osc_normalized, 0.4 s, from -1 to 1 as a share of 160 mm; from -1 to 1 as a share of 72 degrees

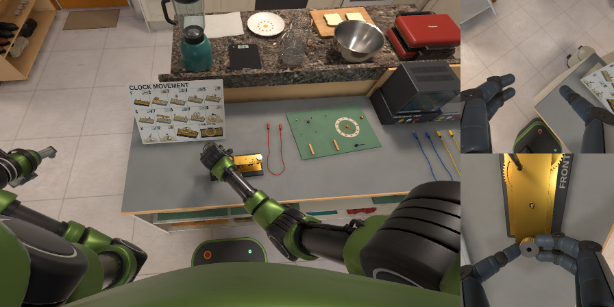R 495 41 71, 1 0 -100, -98 -19 -1, 17, tips 0 -29 129, 12 5 130, -12 4 128. L 389 536 395, 39 38 -84, 70 -71 0, 67, tips 0 43 145, 12 -41 147, -12 -41 147. Base. Camera 96 -3 983, 44 -3 -90, -7 -100 0

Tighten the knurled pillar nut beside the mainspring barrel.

[0.001, -0.006, -0.002, 0.001, 0.003, -0.412, 0.99, 0.000, 0.039, -0.022, 0.000, -0.025, -0.015, 0.000, -0.025, -0.015, 0.000, 0.000, 0.000, 0.000, 0.000, 0.000, -0.05, 0.000, 0.000, 0.000, 0.000, 0.000, 0.000, 0.000, 0.000, 0.000, 0.001, 0.002, 0.001]
